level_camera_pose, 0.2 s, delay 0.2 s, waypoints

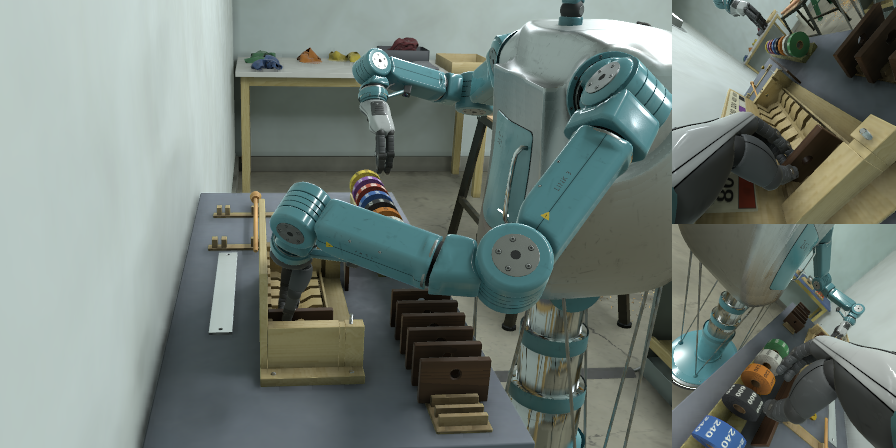R 111 427 1593, 0 100 0, 10 0 -100, 40, tips 15 19 124, 24 74 125, 6 74 125. L -60 520 1051, -15 99 0, 8 1 -100, 6, tips 14 -34 124, 23 -56 125, 7 -55 125. Base. Camera 601, 1 34 94, 100 -3 0
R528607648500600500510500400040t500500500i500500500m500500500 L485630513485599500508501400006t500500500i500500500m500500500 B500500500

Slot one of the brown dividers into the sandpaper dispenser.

L486631513486599500508501400009t500501500i500498500m500498500 B500501500
